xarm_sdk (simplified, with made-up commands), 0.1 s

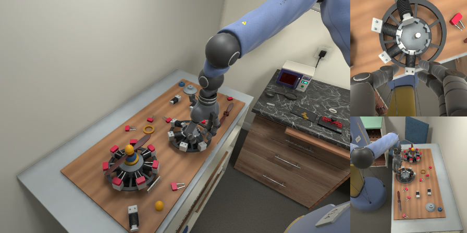R 558 -169 107, 0 0 -100, -18 -98 0, 43, tips 0 -33 176, 15 32 178, -15 32 178. Base. Camera 249 267 672, 54 -51 -66, -66 -75 4
arm.set_servo_cartesian([558.1, -168.8, 106.5, 179.9, -0.2, -10.6])
arm.set_gripper_position(239)
arm.move_thumb(0.0, -33.5, 176.3)
arm.move_index(15.2, 31.6, 177.6)
arm.move_middle(-15.2, 32.2, 178.3)
base.move(0.0, 0.0, 0.0)

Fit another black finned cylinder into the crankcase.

arm.set_servo_cartesian([544.6, -127.9, 119.6, 180.0, -0.2, -13.1])
arm.set_gripper_position(290)
arm.move_thumb(0.0, -38.5, 176.3)
arm.move_index(15.2, 35.8, 177.9)
arm.move_middle(-15.2, 35.9, 178.2)
